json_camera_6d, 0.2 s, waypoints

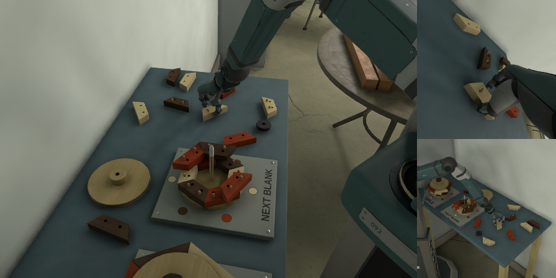R 11 -96 1030, 14 64 75, -70 -47 54, 18, tips 15 24 124, 16 70 125, 6 44 70. Base. Camera 631, -1 -75 -66
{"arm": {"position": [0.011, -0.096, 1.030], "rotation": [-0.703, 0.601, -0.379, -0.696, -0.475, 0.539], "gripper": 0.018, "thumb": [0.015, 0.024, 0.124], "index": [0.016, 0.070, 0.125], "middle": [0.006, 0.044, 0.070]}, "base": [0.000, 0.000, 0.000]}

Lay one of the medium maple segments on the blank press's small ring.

{"arm": {"position": [0.011, -0.097, 1.030], "rotation": [-0.704, 0.601, -0.378, -0.695, -0.475, 0.539], "gripper": 0.002, "thumb": [0.017, 0.050, 0.116], "index": [0.019, 0.045, 0.117], "middle": [0.006, 0.044, 0.067]}, "base": [0.000, 0.000, 0.000]}
